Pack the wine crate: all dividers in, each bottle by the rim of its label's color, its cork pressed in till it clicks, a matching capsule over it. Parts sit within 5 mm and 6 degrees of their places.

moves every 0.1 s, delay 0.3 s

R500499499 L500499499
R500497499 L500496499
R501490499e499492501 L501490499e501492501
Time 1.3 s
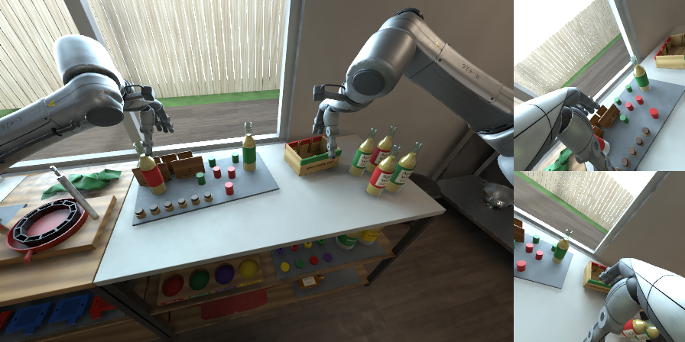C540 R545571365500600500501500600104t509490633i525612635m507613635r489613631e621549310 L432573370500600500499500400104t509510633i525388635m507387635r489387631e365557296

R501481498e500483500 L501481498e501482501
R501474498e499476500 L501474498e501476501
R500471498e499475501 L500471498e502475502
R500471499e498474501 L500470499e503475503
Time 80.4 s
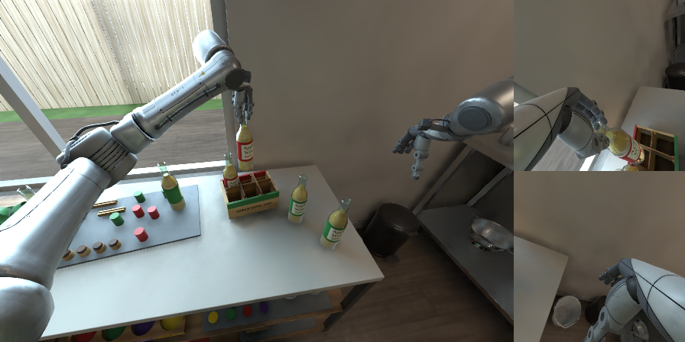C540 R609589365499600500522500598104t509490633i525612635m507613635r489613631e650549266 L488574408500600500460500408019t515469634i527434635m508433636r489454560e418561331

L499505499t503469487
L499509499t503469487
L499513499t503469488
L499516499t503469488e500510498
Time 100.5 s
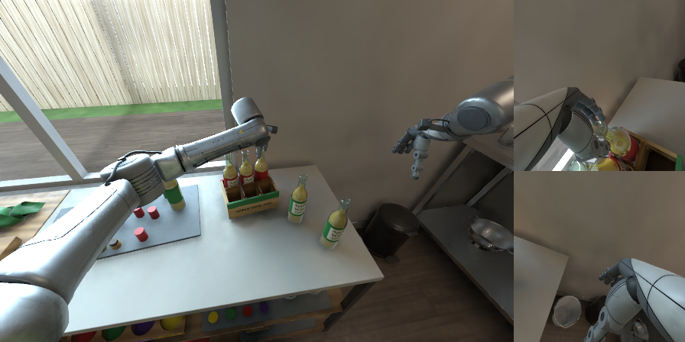C540 R609589366499600500522500598104t509490633i525612635m507613635r489613631e650549267 L504614414500600500473500404036t514475634i526424635m507423635r489457570e430577331

L499490498t499503500i500496500m500497500
L499480498m500496500
L499471498500501500500
L501469496500503500500
L510472486500507500500
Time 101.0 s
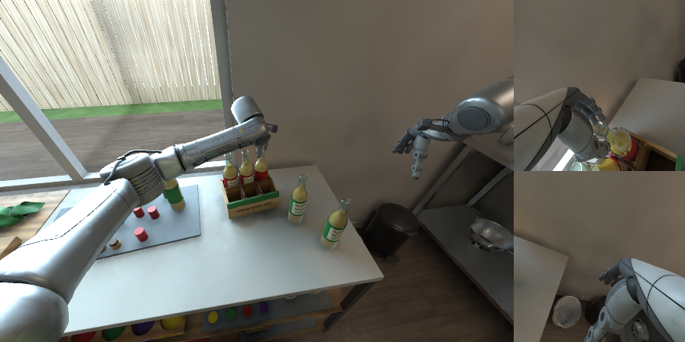C540 R609589366499600500521500598104t509490633i525612635m507613635r489613631e650549267 L504612414500600500473500404039t514477634i526422635m507422635r489457571e430576331

L522477474500511500500
L530487465500513500500e504496501
L534494460500513500500e506498501
L535499458499513500500e508502500
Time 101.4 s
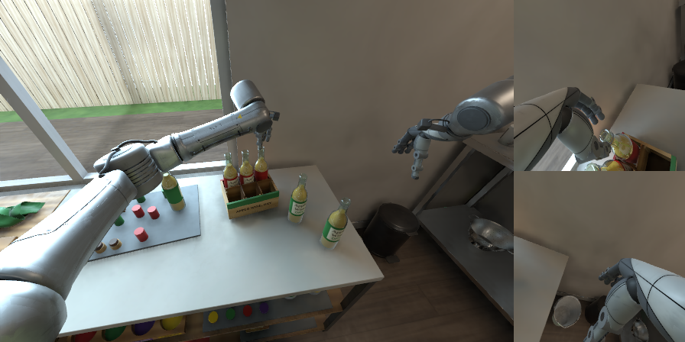C540 R609589366499600500522500598104t509490633i525612635m507613635r489613631e650549267 L507601411500600500466500406042t514478634i526420635m507420635r489457571e429571332

L535499458499513500500
L536500459499513500500
L536500459499513500500
L533503461499512500500
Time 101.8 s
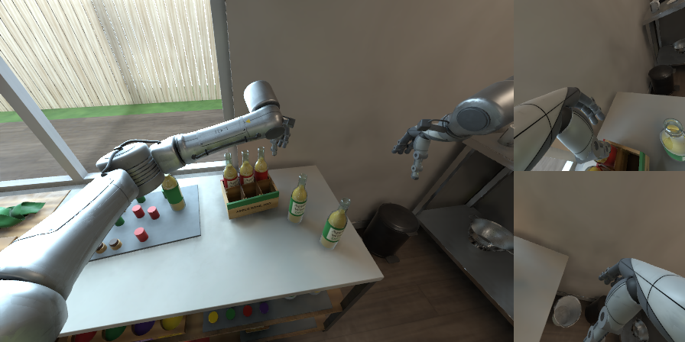C540 R609589366499600500522501598104t509490633i525612635m507613635r489613631e649549267 L521598395500600501449500414042t514478634i526420635m507420635r489457571e431570333

L529507465500511499500
L518512477500507499500
L508515488
L500511497
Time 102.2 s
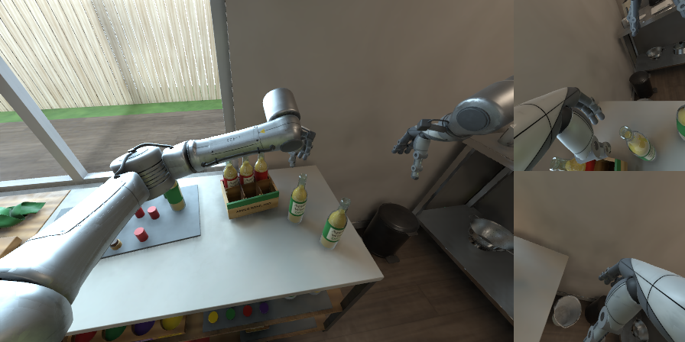C540 R609589366499600500522500598104t509490633i525612635m507613635r489613631e649549267 L535600379499600500435500424042t514478634i526420635m507420635r489457571e436572333

L499504499
hold
hold
L499506498t500498500i500501500m500502500
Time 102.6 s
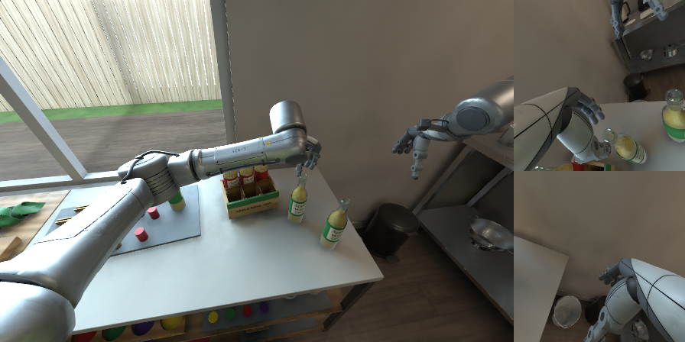C540 R609589366499600500521500598104t509490633i525612635m507613635r489613631e649549267 L539605375500600500432500427042t514478634i526420635m507420635r489457571e439576332

L499514499t501495500i500504500m500505500
L498520499m500505500
L498521499t501496500i500504500m500505500
L499520499t500497501i500504501m500505500
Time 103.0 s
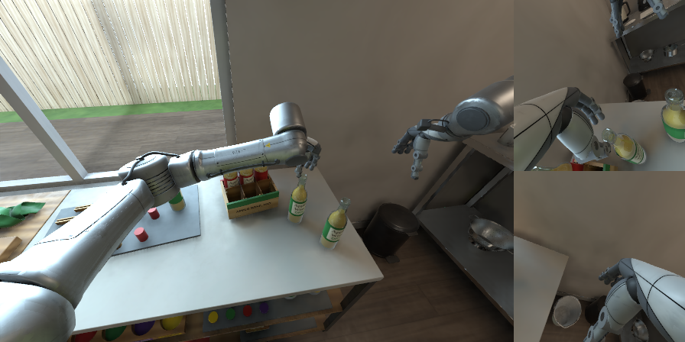C540 R609589366499600500521500598104t509490633i525612635m507613635r489613631e649549267 L539605375500600500432500427042t514478634i526420635m507420635r489457571e439577332

L499516498i500504501m500505500
L499508498t501497500i500505500m500505500
L499503499t501494500i500507500m500505500
L499500499i500507500m500505500
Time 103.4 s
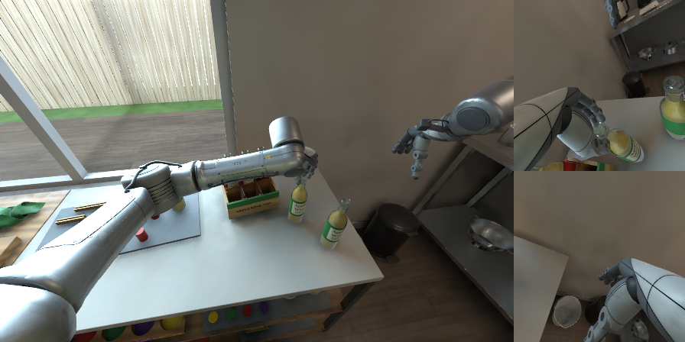C540 R609589366499600500522500598104t509490633i525612635m507613635r489613631e649549267 L539615375500600500432500427030t515472634i526426636m507427636r489457571e438582330

Lt500500499i500506500m500500499
Lt501492498i499504498m500504498
Lt502479494i498510496m500510496r500500498
Lt504468489i497514494m499515494r500500497
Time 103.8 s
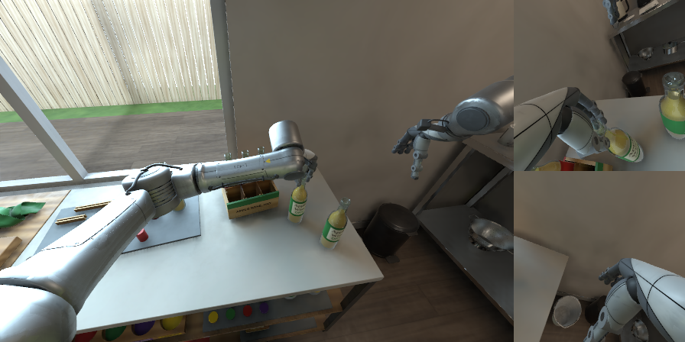C540 R609589366499600500522500598104t509490633i525612635m507613635r489613631e649549267 L539617375500600500432500427023t515470635i526432636m507431636r489457571e438584329

Lt503469489i498515495r500500497
Lt503468488i497516495m499515494r500500497
Lt503468487i497516494r500500497
L499498499t503467487i497517494m500515493r500500497
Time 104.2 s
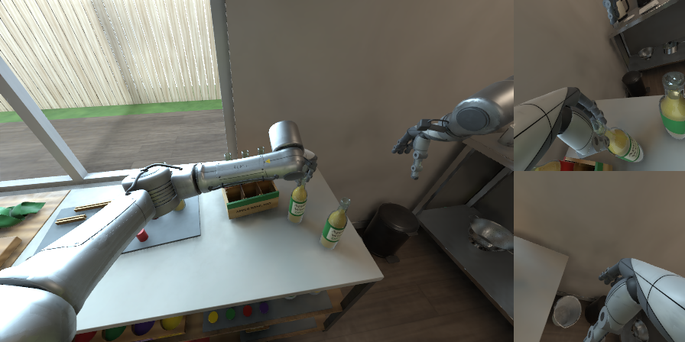C540 R609589366499600500521500598104t509490633i525612635m507613635r489613631e649549267 L539617375500600500432500427020t515468634i526433635m506433635r489457569e438584329

L499496499t503467487r500499497
L499491499t503466486i497518493r500499497
L498483499t503466486r500499497
L495473499t503466486r500499497e499482506
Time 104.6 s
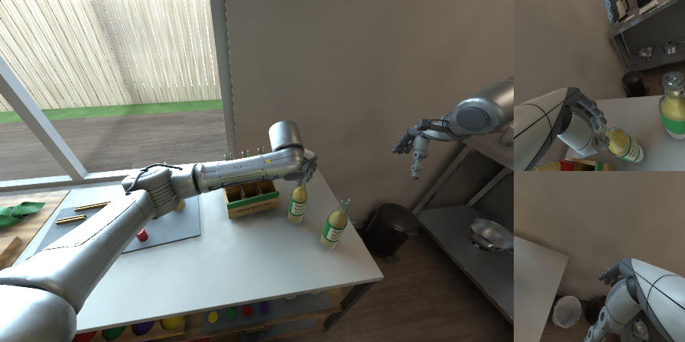C540 R609589366499600500522500598104t509490633i525612635m507613635r489613631e649549267 L539617375500600500432500427019t515468634i526433636m506433635r489457565e438584329

L491464500500498500500t503466486
L486455501500497500500t503466486r500499499
L478453502500497500500t503466486r500498499
L471455504500497500500t503466486
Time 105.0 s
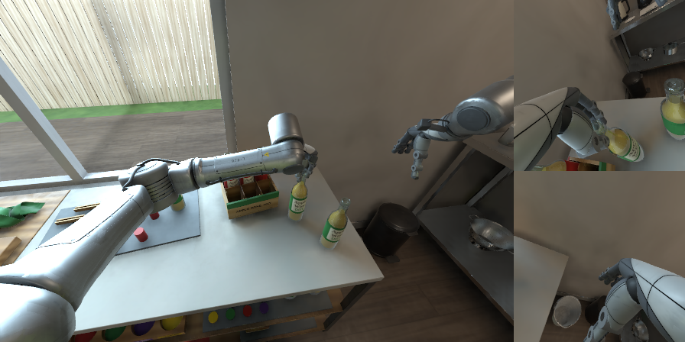C540 R609589366499600500521501598104t509490633i525612635m507613635r489613631e649549267 L538610375500600500432500427019t515468634i526433636m506433635r489455561e437581330

L463459506500496500500t503466486
L457463506500496500500t503466486
L451468507500497501500t503467486
L449472508500497501500t503467486
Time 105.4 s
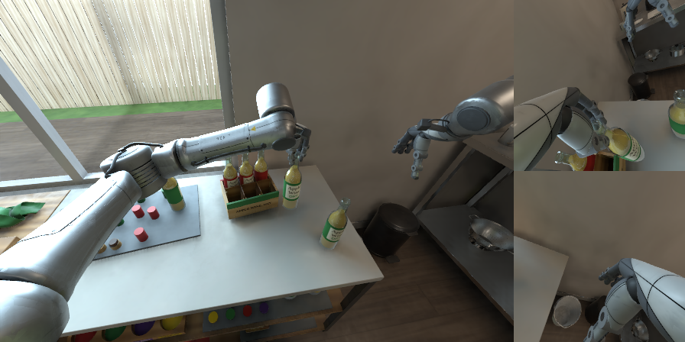C540 R609589366499600500521500598104t509490633i525612635m507613635r489613631e649549267 L529593377500600500436501423019t515468634i526433636m506433635r489453560e432571332

L447474508499497500500t503467486
L447475508499497500500t503467486e463485491
L447477508500497500500t503467486
L449479508500497501500t503467486
